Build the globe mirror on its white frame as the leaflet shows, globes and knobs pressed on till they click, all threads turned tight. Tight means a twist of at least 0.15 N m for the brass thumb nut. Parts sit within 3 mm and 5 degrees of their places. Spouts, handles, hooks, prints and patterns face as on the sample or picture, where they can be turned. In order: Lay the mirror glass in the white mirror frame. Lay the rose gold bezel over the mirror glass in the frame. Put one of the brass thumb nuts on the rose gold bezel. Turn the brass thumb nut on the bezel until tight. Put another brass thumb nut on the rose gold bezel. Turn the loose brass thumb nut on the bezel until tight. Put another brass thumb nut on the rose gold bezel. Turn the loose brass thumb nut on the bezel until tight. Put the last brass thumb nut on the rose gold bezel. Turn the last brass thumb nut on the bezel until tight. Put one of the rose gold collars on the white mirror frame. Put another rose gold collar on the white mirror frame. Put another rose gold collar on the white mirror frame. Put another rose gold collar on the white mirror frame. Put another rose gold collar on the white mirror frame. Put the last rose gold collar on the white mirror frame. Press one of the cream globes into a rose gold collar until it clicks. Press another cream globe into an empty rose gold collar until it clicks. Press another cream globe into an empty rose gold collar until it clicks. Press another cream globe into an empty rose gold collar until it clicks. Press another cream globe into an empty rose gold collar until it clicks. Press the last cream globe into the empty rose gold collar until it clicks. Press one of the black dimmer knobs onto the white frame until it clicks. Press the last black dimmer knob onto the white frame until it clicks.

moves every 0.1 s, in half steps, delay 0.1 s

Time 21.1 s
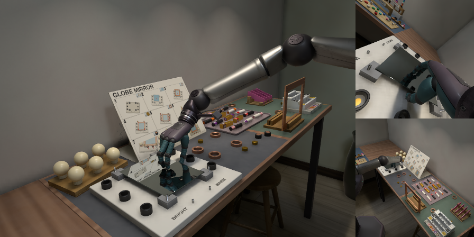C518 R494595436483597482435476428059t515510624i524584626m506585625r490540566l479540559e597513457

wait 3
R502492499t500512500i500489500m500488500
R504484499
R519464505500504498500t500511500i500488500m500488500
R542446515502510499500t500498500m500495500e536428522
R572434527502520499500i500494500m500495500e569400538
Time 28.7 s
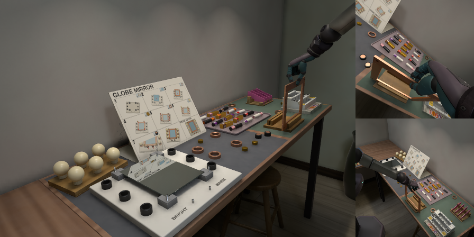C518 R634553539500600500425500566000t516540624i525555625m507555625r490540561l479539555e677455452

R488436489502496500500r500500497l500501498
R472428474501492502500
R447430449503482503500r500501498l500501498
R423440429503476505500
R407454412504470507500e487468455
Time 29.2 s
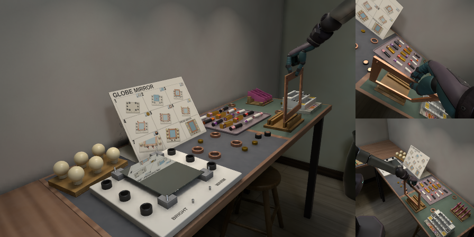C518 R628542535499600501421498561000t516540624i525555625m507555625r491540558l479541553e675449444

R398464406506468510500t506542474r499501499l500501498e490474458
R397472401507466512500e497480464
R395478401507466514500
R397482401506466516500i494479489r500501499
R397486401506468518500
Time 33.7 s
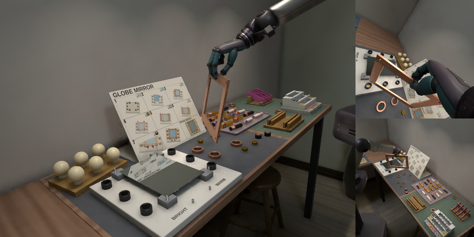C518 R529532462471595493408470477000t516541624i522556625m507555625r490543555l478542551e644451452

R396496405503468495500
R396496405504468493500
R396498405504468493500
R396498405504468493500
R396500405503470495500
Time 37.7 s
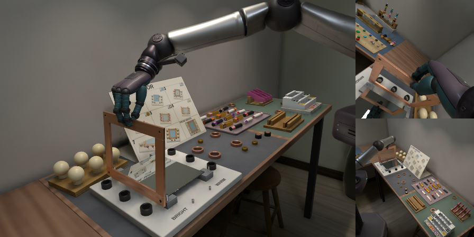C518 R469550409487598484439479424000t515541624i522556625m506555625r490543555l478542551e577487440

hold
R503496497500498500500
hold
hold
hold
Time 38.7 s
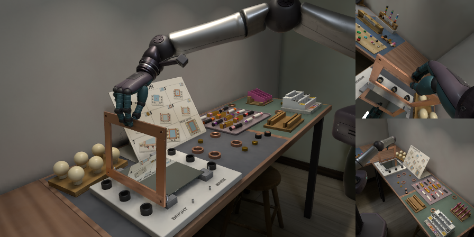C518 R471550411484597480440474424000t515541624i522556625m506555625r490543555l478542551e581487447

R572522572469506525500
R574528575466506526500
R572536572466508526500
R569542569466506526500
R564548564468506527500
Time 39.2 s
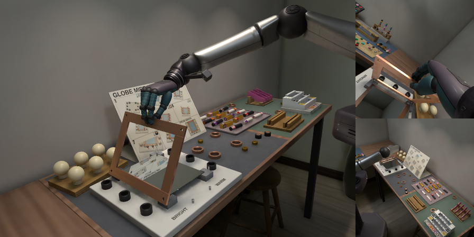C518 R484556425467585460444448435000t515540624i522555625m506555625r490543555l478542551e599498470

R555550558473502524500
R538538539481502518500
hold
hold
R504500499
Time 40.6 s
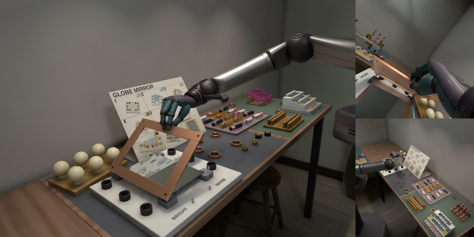C518 R494567436454573449451432446001t514538625i526553625m505554625r490543555l478542551e609514479

R527550523t500521492i496497499m500493497
R524544521t501518493m501494497
R518538517t501516494m501494497
R514524512502500499500t501515495
R512514509i498497499
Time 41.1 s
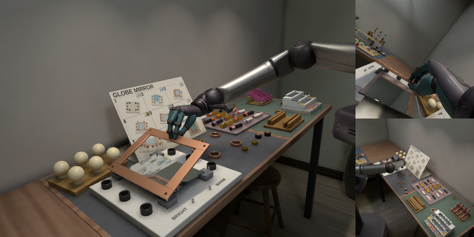C518 R497575440454573449451431446004t514536625i525555625m507556625r490543555l478542551e612520480

R511508507t500515495
R509506506m499493497
R508510508t500514496
R510516509t501514496m499493498
R510530509m499494498
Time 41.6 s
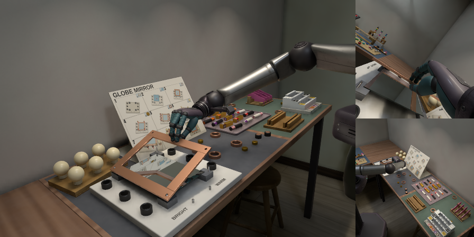C518 R498577441454573450451432446005t514536625i524556625m506557626r490543555l478542551e613521481

R510536509
R509530506t501513496
Rm500493497
hold
hold
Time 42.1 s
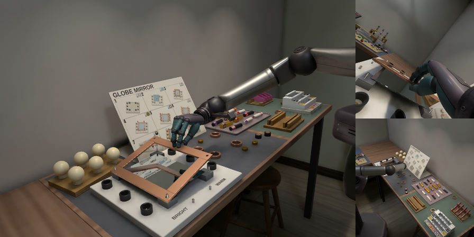C518 R499583442454573450451432446007t514535626i524556625m506557626r490543555l478542551e613525481

hold
R504514501
R506530501
R508538502
R506534501
R506528501500500500500t502517495i500496499
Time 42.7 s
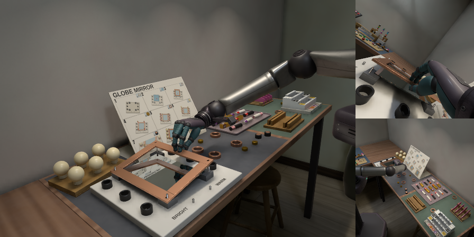C518 R500588443454573450451432446009t514533626i524556625m506558626r490543555l478542551e613529480

R504522501
R502518499
R502514499
hold
hold
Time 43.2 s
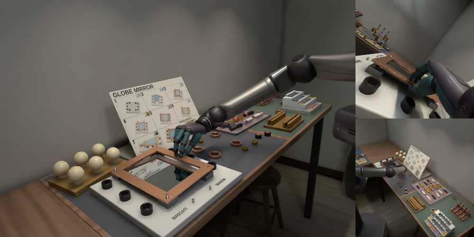C518 R500592443453572449451431447010t515532626i524556626m506558626r490543555l478542551e613532480

hold
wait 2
R500498498503500497500t502514496i499498499m500494498
Rt501505499i500499500m500498499
R500498498506500493500t500499500i500501500m500501500
R502496499508500492500t500497500i500503500m500504500
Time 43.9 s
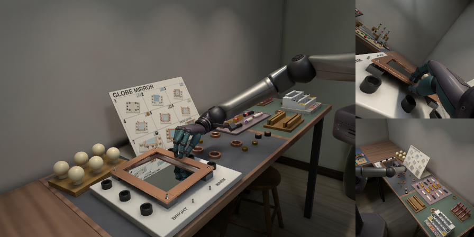C518 R500592443454574450450432446012t515530627i524556626m506559626r490543555l478542551e612531480

R502496499510500492500t500496499i500505500m500506500
R503496497510500492500t500489498i500513500m500512500r500498504l500499504
R501496496511500490500t500492497m500508499r500499503l500499503
R501496496511500490500t500497498m500504499r500498506l501498505
R500498498511500490500t500501500i499502500r500499504l500499502
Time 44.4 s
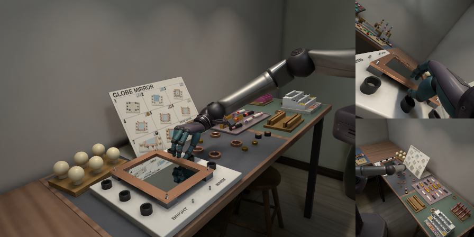C518 R500592443459580456446440441033t515521624i524569626m506570625r490541560l478540554e610525479

R500498500510500492500t500502500l500500502
R500496498508500492500t500502500r500500502l500500502
R500498498508500494500t500502500r500500502
R503498497505500495500r500500502
R502498499r500500502l501500502
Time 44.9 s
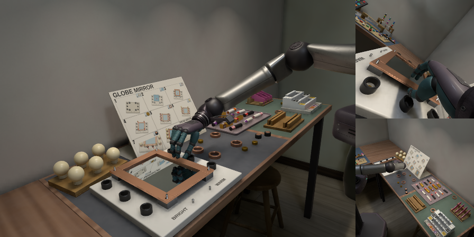C518 R500592443464585461443447438031t515524624i523570626m506570625r490540564l478540558e609520479

Rr500500502
hold
hold
R504488501t500499500i500501500m500501500l500499501
R507476504
R511460515503502497500
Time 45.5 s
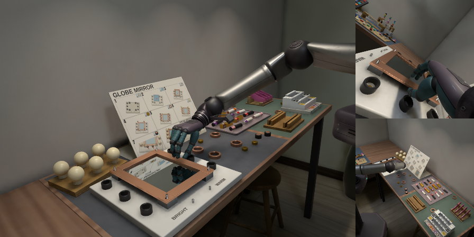C518 R501590444464585461442447438032t515523624i523570626m506570625r490540566l479539560e609519479

R515450531506504493500
R524458560513510489500
R534476585519516482500e515426498
R541496607522520479500
R541506614523520475500
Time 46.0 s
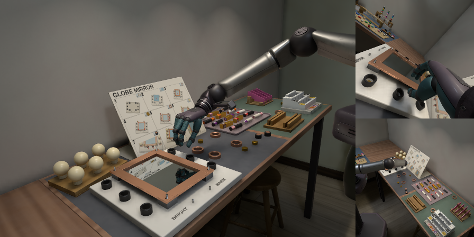C518 R505585457469591472433458438032t515523624i523571626m506571625r490540566l479539560e613506479

R542512618521520474500
R542516618521520472500
R544518619521522472500
R543522616521522472500
R541524614520522472500
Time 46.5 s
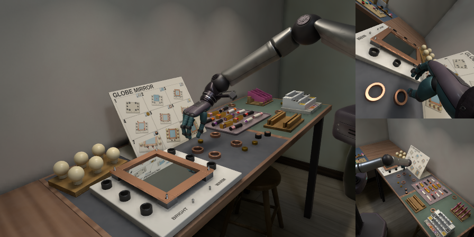C518 R515590485487599491417484446032t515523624i523571626m506571625r490540566l479539560e612498477

R538530609518520471500
R532538591514516477500
R526546567511512482500
R517536537
hold
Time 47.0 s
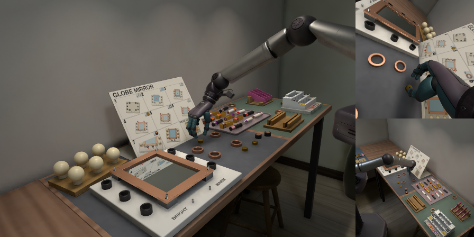C518 R521597500500600499412499453032t515523624i523571626m506571625r490540566l479539560e608501476

R503506505
R502500499502500500500
hold
hold
hold
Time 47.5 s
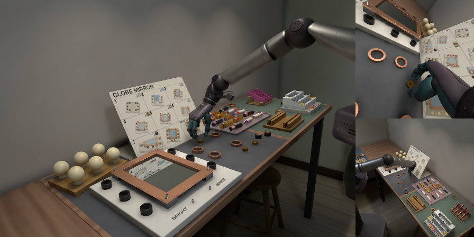C518 R521598501500600500411500454032t515523624i523571626m506571625r490540566l479539560e608501476

R500512500
R498524501
R498532501
R500526502
R502516500
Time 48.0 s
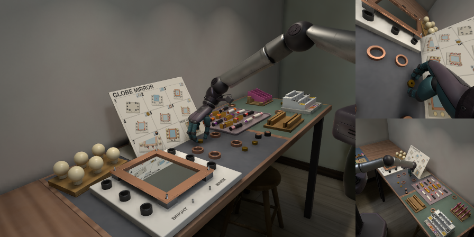C518 R521603501500600500411500454032t515523624i523571626m506571625r490540566l479539560e606505476

hold
R502502499
hold
hold
hold
Rt500505500i500494500m500495500
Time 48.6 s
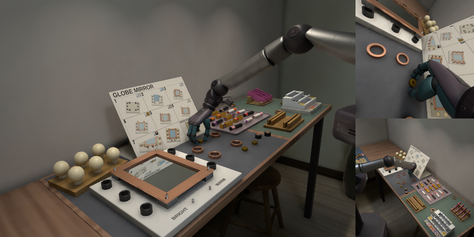C518 R521604501500600500411500454032t515523624i523570626m506571625r490540566l479539560e606506476

R503498497
Rt500505500i500494500m500495500
Rt500504500i500494500m500495500
Rt500504500i500494500m500495500
Rt500501500i500496500m500495500
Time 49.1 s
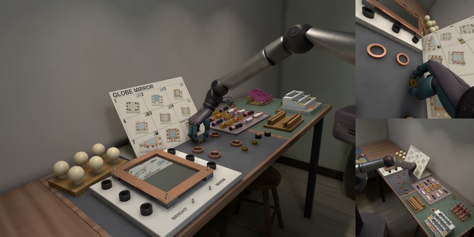C518 R521604501500600500411500454019t515529625i524562626m506562626r490540566l479539560e606506476

Rt500499500i500499499m500497500
Rt501509498i499495498m500497498r500500499l500501499
Rt502517495i499492497m500495497r500500497l501500497
R503494497t502523493i498489497m500493496l501500497
R501468490500494500500t502521493m500492497r500500497l501500497
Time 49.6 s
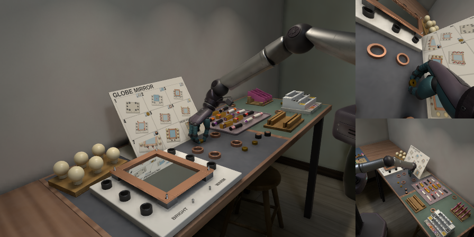C518 R521604501500600500411500453016t515531624i524561626m506561625r490540563l479539557e606506476

R500442477500486500500r500500497l501500497
R495426447500472500500i498488496r500500497
R490428417500462500500t502519494m499491496r500500497l500500498
R487442391500454500500
R486454379500452500500r500501497l500501498
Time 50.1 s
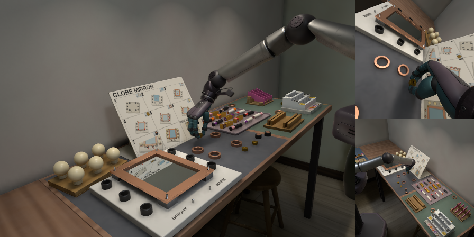C518 R519591487500600500424500435015t515531624i524561626m506561625r491540559l479539554e606496473

R485464372500450500500
R486468368500450500500
R486470370500450500500r499501499l500501499
R486474377498454500500
R491482413498468500500
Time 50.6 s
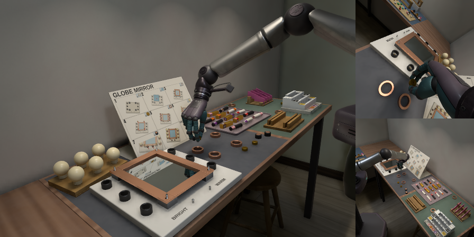C518 R515586463500600501449501414015t515531624i524561626m506561625r490541557l479541552e600490467

R497490454r500501499l500501499
hold
hold
hold
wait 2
R500498498
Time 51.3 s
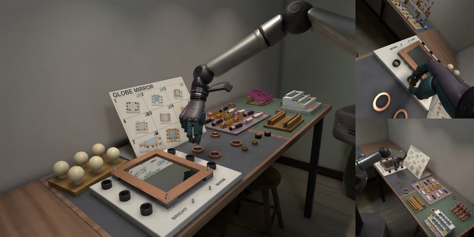C518 R515585458500600500455500411015t515531624i524561626m506561625r490542556l478542551e599489466

hold
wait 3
B501506500
B502516500
B504529500
B505540500
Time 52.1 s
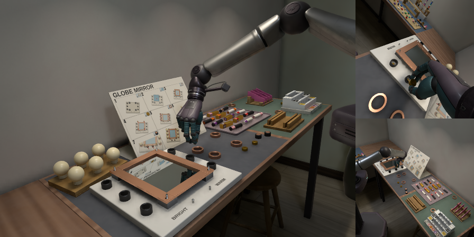C518 R507584457500600500455500411015t515531624i524561626m506561625r490542556l478542551e592490465

B506549500
R500500498 B507554500
B507558500
B508560500
B508559500
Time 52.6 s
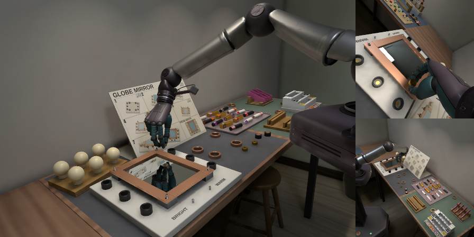C518 R475585452500600500455500411015t515531624i524561626m506561625r490542556l478542551e562490461

B507555500
B506550500
B505542500
B504532500
B503521500
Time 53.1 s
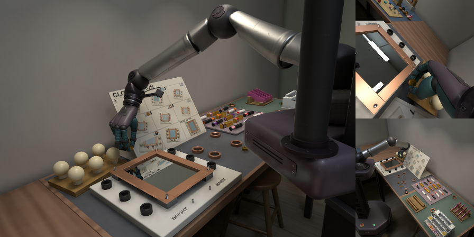C518 R452585449501600500455500411015t515531624i524561626m506561625r490542556l478542551e537489458

B502510500
hold
hold
hold
hold
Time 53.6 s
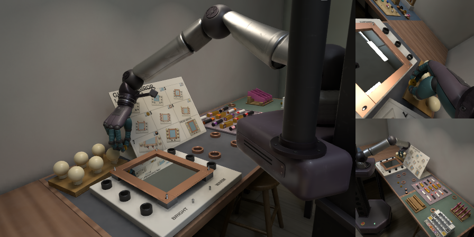C518 R451584450500600500455500411015t515531624i524561626m506561625r490542556l478542551e535489458

R494494466500488500500
R490490433500476500500
R485488405500466500500
R485494399502464500500
R487508412502470500500
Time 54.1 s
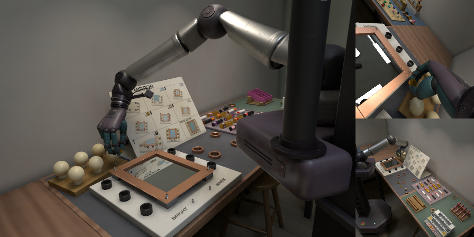C518 R448584435500600500472500404015t515531624i524561626m506561625r490542556l478542551e530489454

R490520433500480502500
R496520460
hold
R502502492500498500500t501519494m500492497r500501500
hold
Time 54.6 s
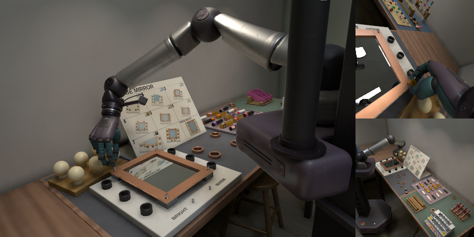C518 R447587429500600500478500402015t515531624i524561626m506561625r490542556l478542551e526491451

hold
hold
Re492494490
Re485484478
R502498499e476476463
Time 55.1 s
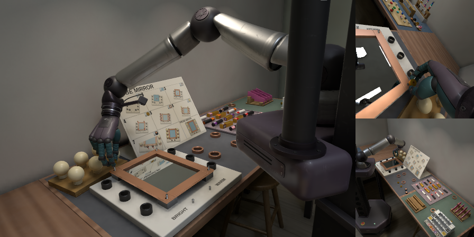C518 R447587428500600500479500402015t514531624i524561626m506561625r490543556l478542551e525490450

Re474472456
Re471474451
Re470476449
Re471480451
hold
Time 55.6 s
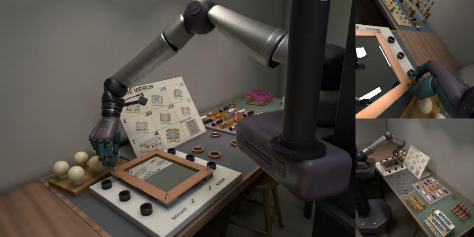C518 R447587428500600500479500402015t514531624i524561626m506561625r490543556l478542551e520484440

hold
hold
hold
Rt503519494
hold
hold
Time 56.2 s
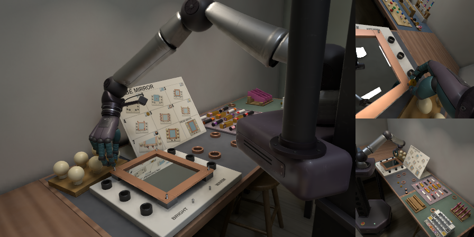C518 R447587428500600500479500402015t515531624i524561626m506561625r490543556l478542551e519484438

hold
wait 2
R504506499
R504514501
R504518501
R504516501
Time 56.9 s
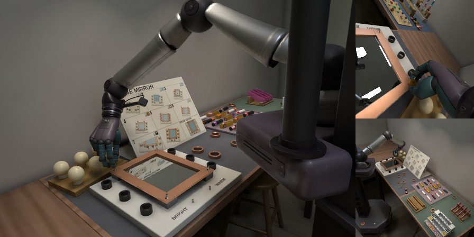C518 R447589429500600500479500402015t515531624i524561626m506561625r490543556l478542551e518485439

R504514499
R502514499500506500500
R502510499500534500500
R502504499502562500500
R502500500502560500500
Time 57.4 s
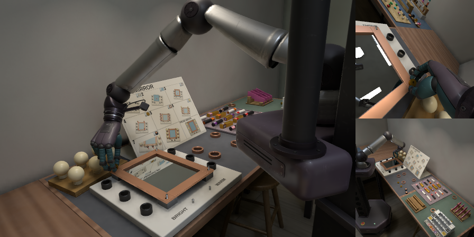C518 R448591429500600500459500409015t515531624i524561626m506560625r490543556l478542551e520483440

hold
hold
hold
hold
hold
Rt501510497i499493498m500496498
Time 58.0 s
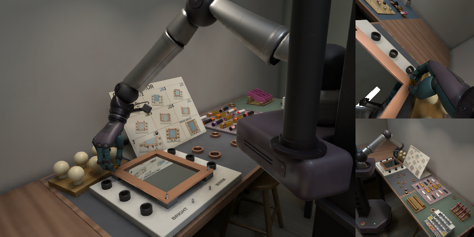C518 R448591429500600500449500414017t515530624i524561626m506561625r490543556l478542551e522480440

R502498499t500499500i500499500m500499500
Rt500498500i500502500m500502500
R502498499500496500500t500496500i500504500m500504500
R502498500500482500500t500491500i500512499m500511500r500499502l500499501e489512495
R502496499500466502500t500490500i500515499m500513500r500500504l501497503
R502496499500454502500t500494500i499509499m500509500r500499504l500498505
R502498499500450500500i499502500m500503500r500497504l500499503
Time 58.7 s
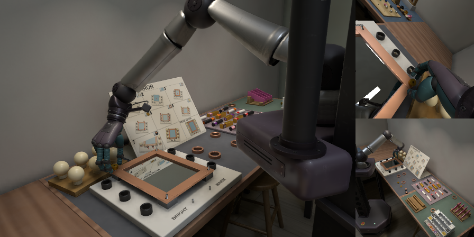C518 R447591429500600500463500407041t515519624i524576625m506574625r490542560l479539554e520483440

R502500499500462500500i500498500r500498504l500500502
R502498499r500499505l501500502
hold
Rl500500502
Rl500500502
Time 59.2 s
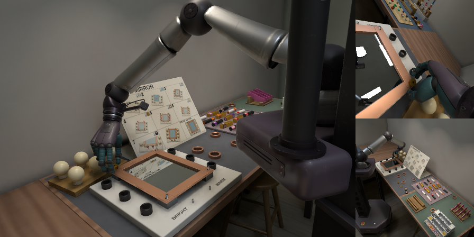C518 R448591429500600500479500402041t515519624i524574625m506574625r490540566l479539559e518486440

hold
Rl500500502
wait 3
R501500488
R502500476
R510500468
R522500464
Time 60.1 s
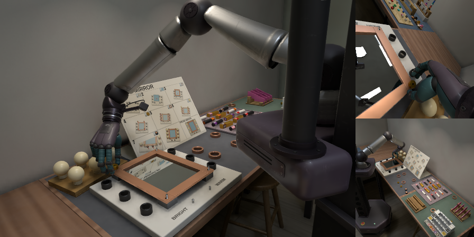C518 R448591425500600500479500402042t515518624i524574625m506574625r490540566l478539560e518485439

R519500457
R508500453t500503500
R485498455
R465498466t498506499e472516472
R457498491t496507499e469528478
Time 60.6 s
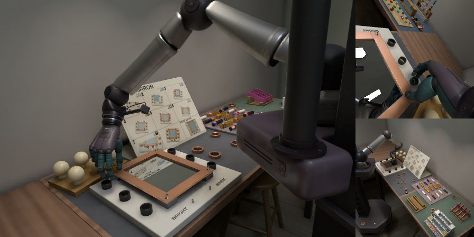C518 R448591418500600500478500402041t521518625i524574625m506574625r490540566l478539560e517483436

R456498518t492504499e476534490
R476500539t493500500
R498500547t495497500
R521500540t498495501
R537500526t500495501
